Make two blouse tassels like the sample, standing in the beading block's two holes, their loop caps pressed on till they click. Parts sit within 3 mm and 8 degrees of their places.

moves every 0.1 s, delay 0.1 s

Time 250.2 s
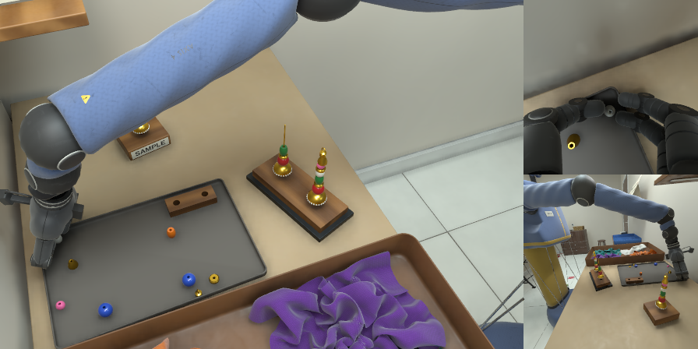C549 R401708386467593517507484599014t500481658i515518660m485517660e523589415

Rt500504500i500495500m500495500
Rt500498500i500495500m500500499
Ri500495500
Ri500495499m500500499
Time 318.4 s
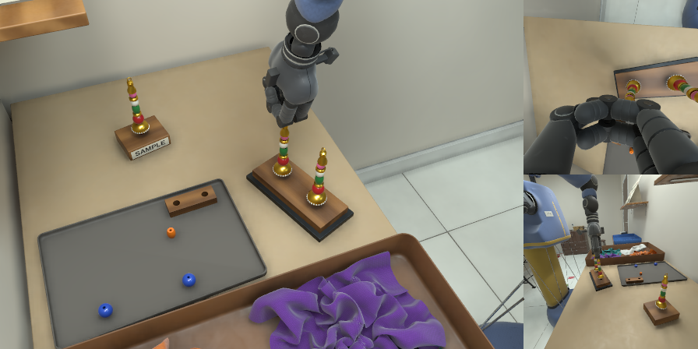C549 R509666430485595527544530416000t500502661i515475620m485475620e560533493

R501479499e506490501
R501489499
R501496499
Rt500501500
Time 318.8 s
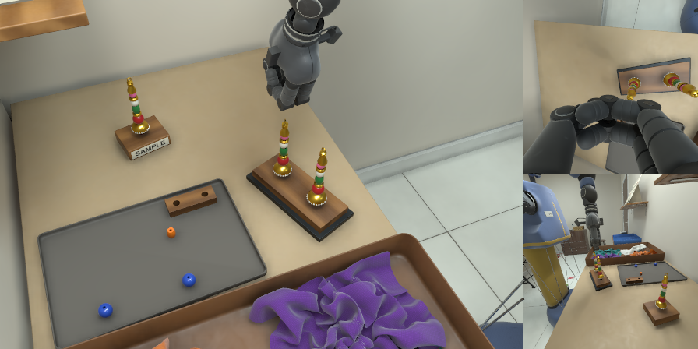C549 R508657430486595527544530416000t500505658i515476620m485476620e563528494

Rt500501501
Rt500487501i500514526m500514526
R502500497497500498500t500481500i500539540m500539540
R502500494494500497500t500476500i500537533m500537533
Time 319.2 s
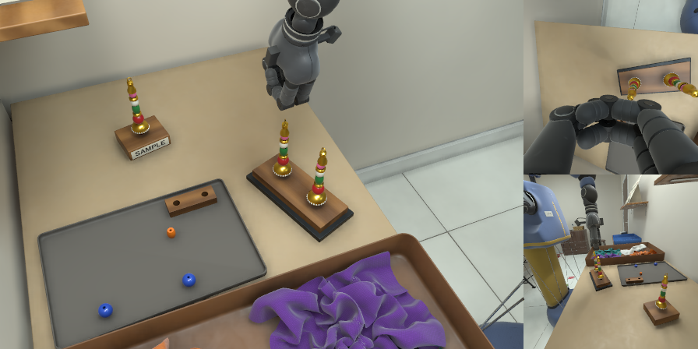C549 R508657430486595527544530416000t500503660i515476624m485477624e563528494

R502501494493500497500t500484499i500527516m500527516
R502501494493500496500i500516509m500516509
R502501494493499496500i500512505m500512505
R501501494493500497500
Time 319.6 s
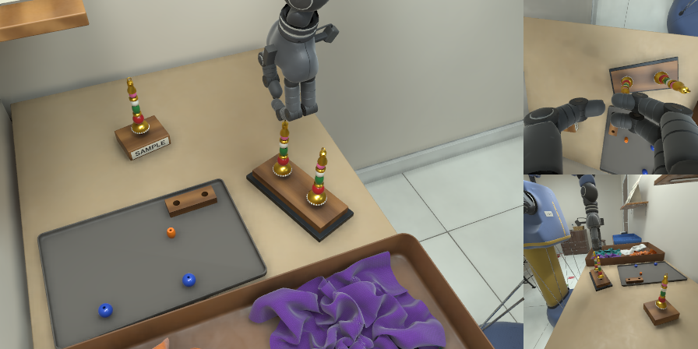C549 R509658428491598518546520413009t500480659i515511656m485511656e566532499

R502501494493500497500i500506502m500506502
R502501494493500496500
R502501494492500496500
R502502494493500497500
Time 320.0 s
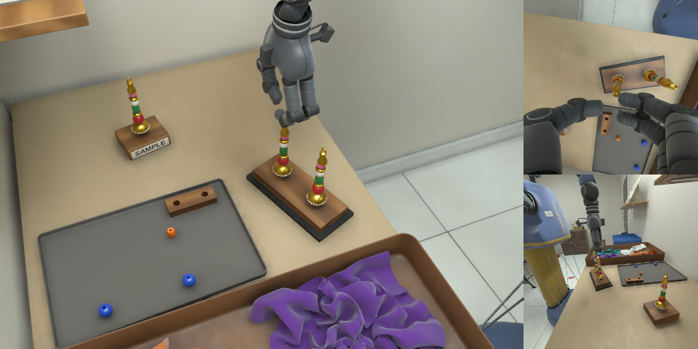C549 R509659425498600506547506412019t500479659i515520660m485520660e569537505

R502506496496500499500
R501510498e499506502
R501512499
R501512499
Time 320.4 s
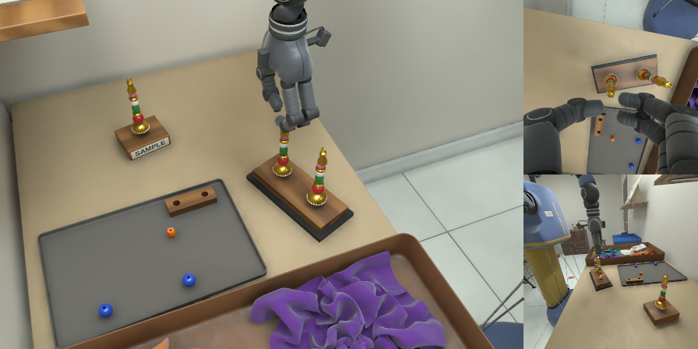C549 R510662424500600501547501412019t500479659i515520660m485520660e569539506

R501512499
R501511500500500500500
R501506500
hold
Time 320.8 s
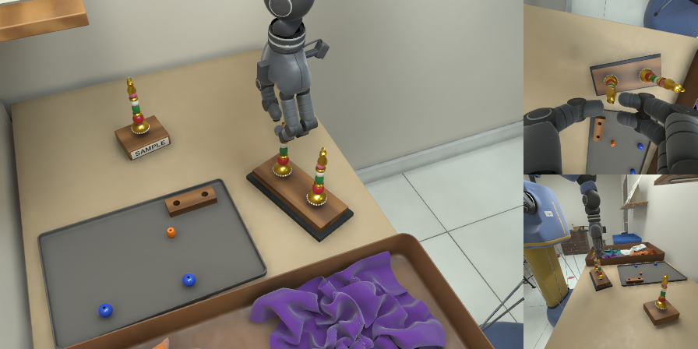C549 R510668424500600501547501412019t500479659i515520660m485520660e567542506

R502498498
hold
hold
hold
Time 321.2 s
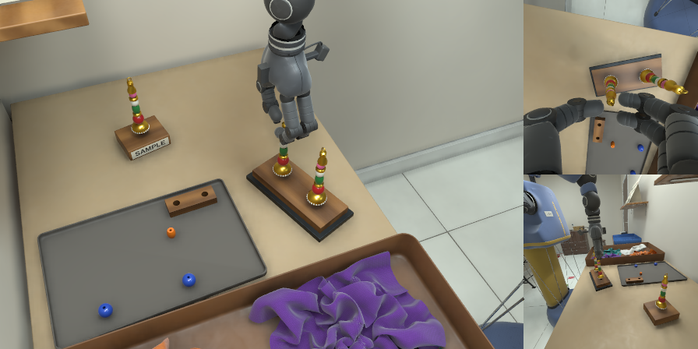C549 R510669424500600501547501412019t500479659i515520660m485520660e567542506

Rt500507499i500495500m500495500
Rt500507499
Rt500506500
Rt500503500i500495500m500495500
Rt500502500i500495500m500495500
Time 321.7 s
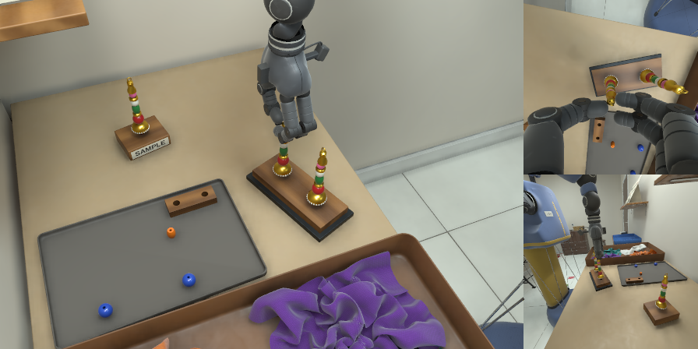C549 R510669424500600500547501412007t500485658i515515660m485515660e567542506

Rt500503500
Rt500498500i500501500m500495500
Ri500501500m500495500
Rt500501499i500498499m500500499
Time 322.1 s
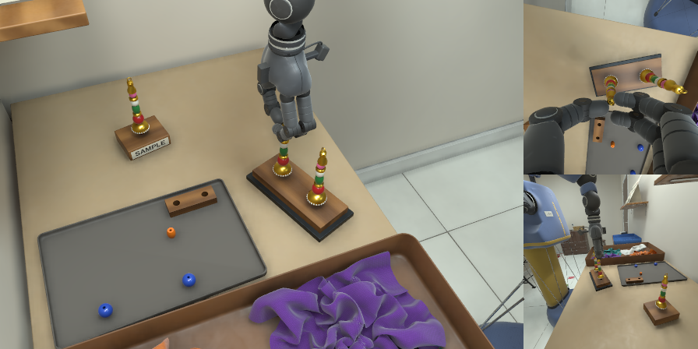C549 R510669424500600500547501412004t500485659i515513660m485510660e567542506

Rt500503499i500497499m500500499
R501498499
R501497500t500501500i500499500m500500501
R500495500t500502499i500498499m500498500
R501494499
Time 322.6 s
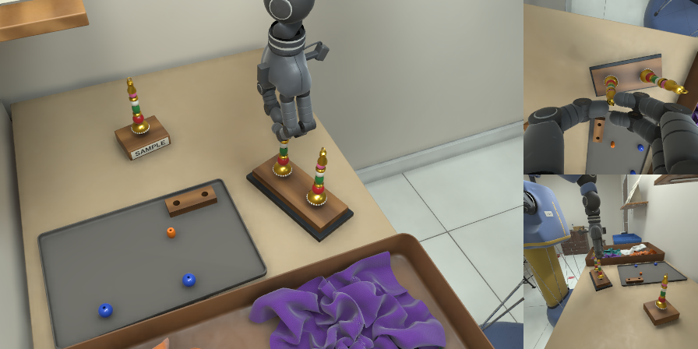C549 R510669424500600500547501412003t500486659i515513660m485509659e567542506

R501494499i500497499
R501494499
R501495499
Rt500503499i500497498m500499500
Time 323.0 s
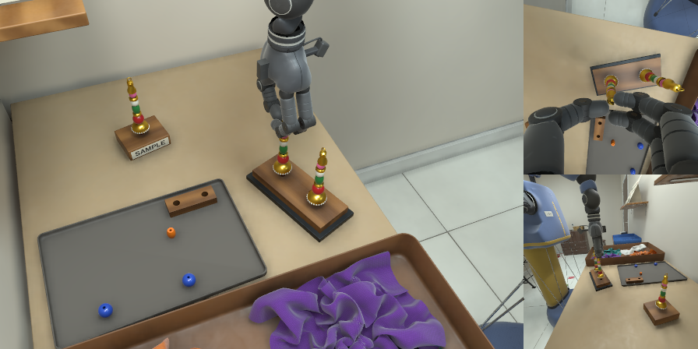C549 R510667424500600500547501412002t500486659i515513661m485507659e568541506

hold
hold
R501501499t500503498i500496498
R501503499i500495498m500499500
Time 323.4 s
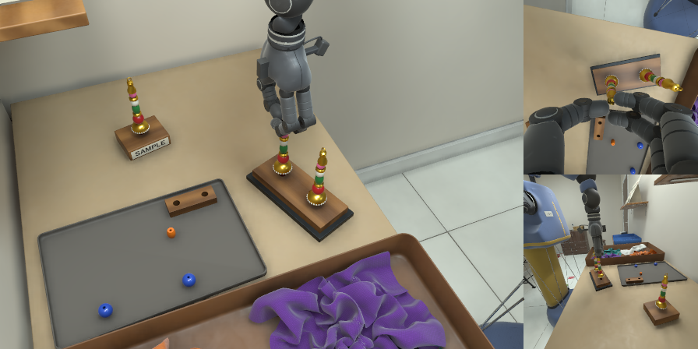C549 R510666424500600500547501412001t500486659i515513661m485507659e568541506

R501503499
R501502499
R502501499
R502501499
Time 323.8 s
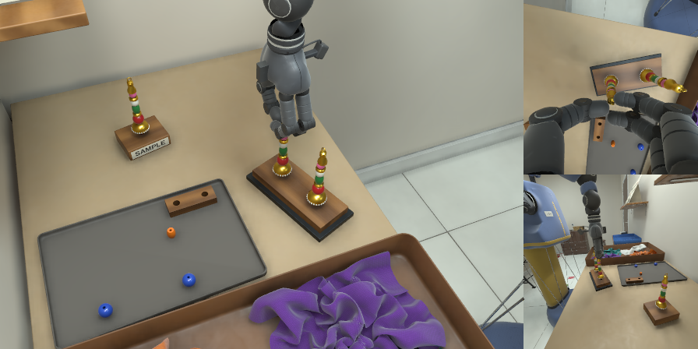C549 R509668424500600501547501412001t500486659i515513661m485506659e567542506

hold
R501501499
hold
hold
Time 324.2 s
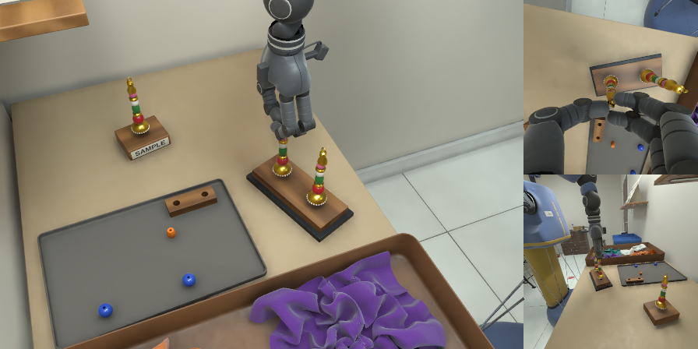C549 R510669424500600501547501412000t500487658i515513661m485506659e567542506

Rt500502499i500496498
Rt500501500i500499500
Rt500499500i500501500m500501500
Rt500498500i500502500m500503500
Rt500496500i500504500m500504500
Rt500495500i500505500m500505500
Rt500488501i500511500m500516501
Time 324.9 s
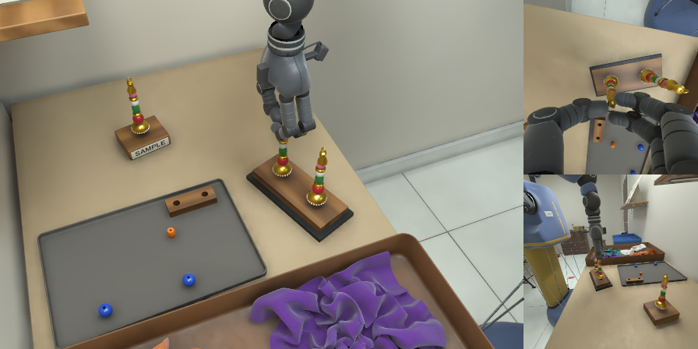C549 R510669424500600501547501412006t500484658i515516661m485509659e567542506

Rm500516501
hold
Ri500503499
Rt500499499
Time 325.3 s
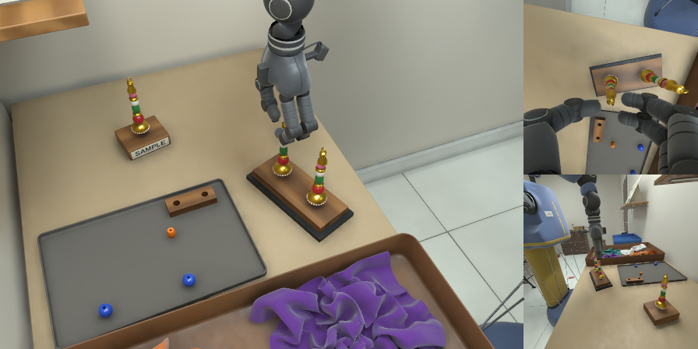C549 R510669424500600500547501412028t500474659i515525661m485523660e567542506

hold
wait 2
R501497499
R501490499e503496501
R502482499e505492501
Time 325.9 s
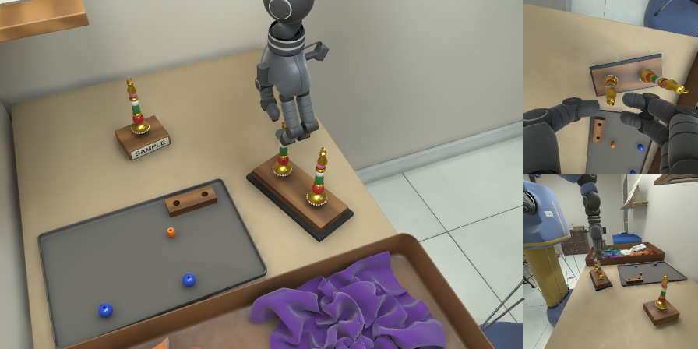C549 R510669424500600500547501412030t500473658i515526660m485525660e567542506

R505475498e507490502
R509472496e508490503
R518474492e509491505
R527477489e509492505
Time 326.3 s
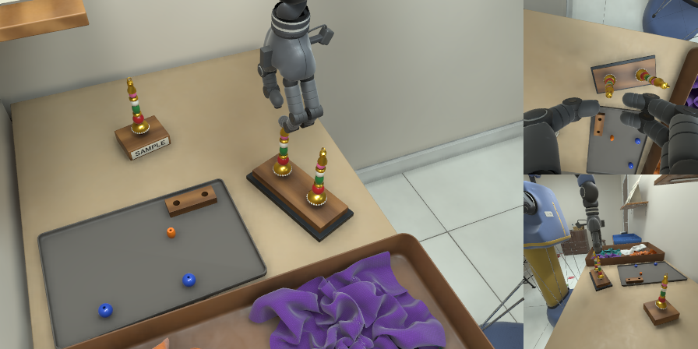C549 R511659423499600500547501412030t500473658i515526660m485525660e571537507

R531478488e510492505
R532479487e510492505
R532479487e509493505
R531480487e508493504
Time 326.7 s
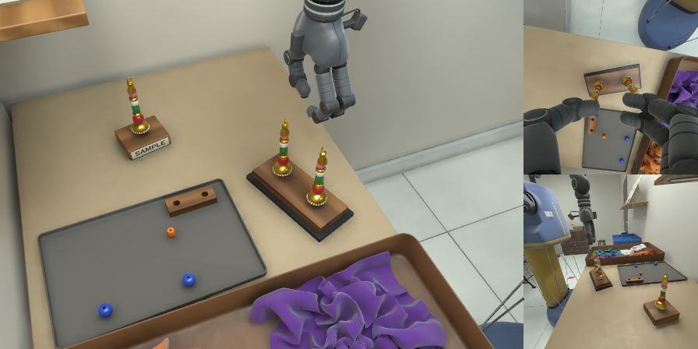C549 R524650418499600500547501412030t500473658i515526660m485525660e575532508

R526485489e507494504
R518488492
R509493496
R503497498
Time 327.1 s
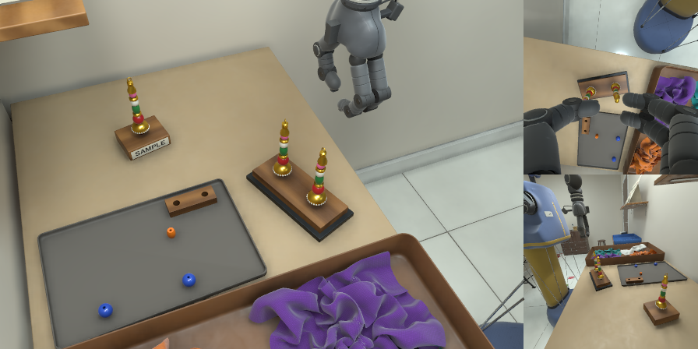C549 R535643414499600501547501412030t500473658i515526660m485525660e578529509

hold
hold
hold
hold
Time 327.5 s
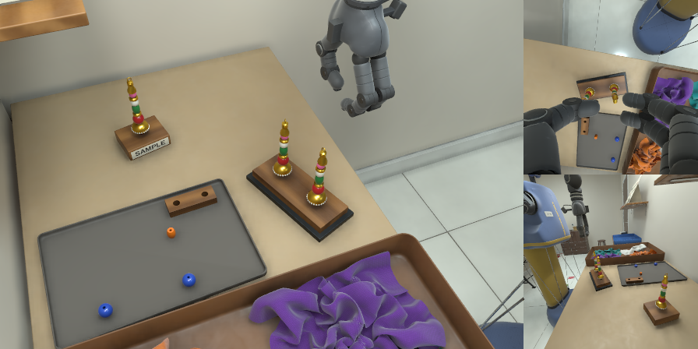C549 R535642414500600501547501412030t500473658i515526660m485525660e578528509

hold
hold
hold
hold
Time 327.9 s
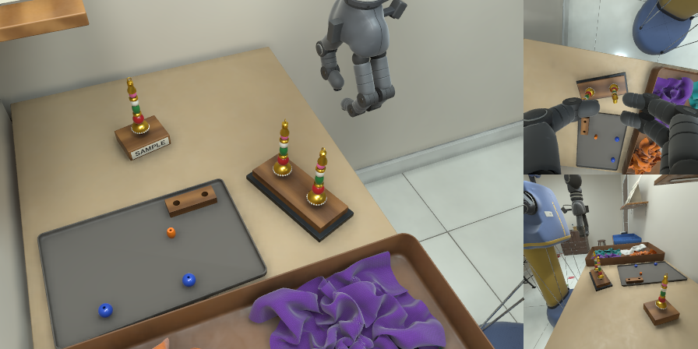C549 R535642414500600501547501412030t500473658i515526660m485525660e578528509

hold
hold
hold
hold
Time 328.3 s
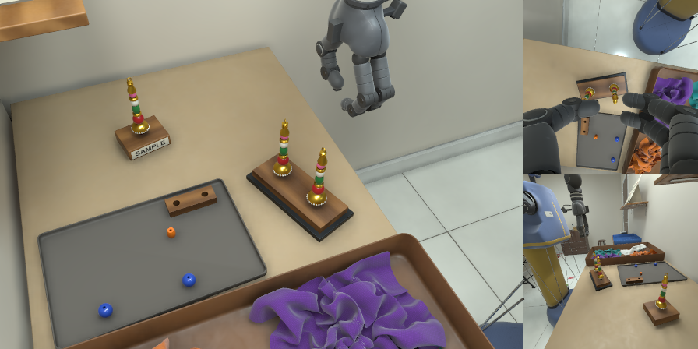C549 R535642414500600501547501412030t500473658i515526660m485525660e578528509

done
